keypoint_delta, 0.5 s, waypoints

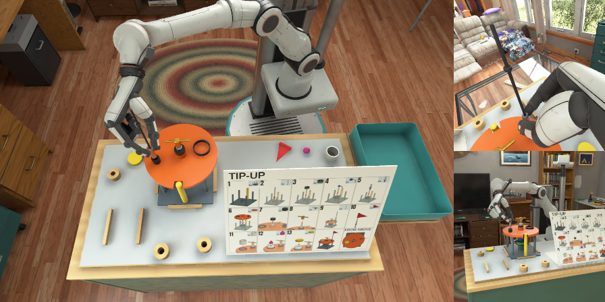R -220 667 388, 47 71 -52, -75 1 -66, 0, tips 21 52 176, 23 81 177, 9 64 89, -14 61 79, -31 59 72. Camera 892, -1 87 49, 100 1 0

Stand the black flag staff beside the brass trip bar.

R501510501502500502495500496t501514496i502487495m500500500r500500500l501500501
